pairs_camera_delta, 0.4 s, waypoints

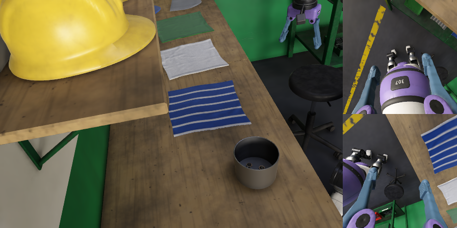R 424 -242 964, 16 74 65, -76 -33 56, 100. L 652 -81 711, 16 74 65, -76 -32 56, 100. Camera 812, -16 -74 -65

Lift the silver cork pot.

R: position x=-58 y=+101 z=+20 rotation rx=-22.9 ry=+9.8 rz=+7.0 grip=-62 | L: position x=+0 y=+0 z=+0
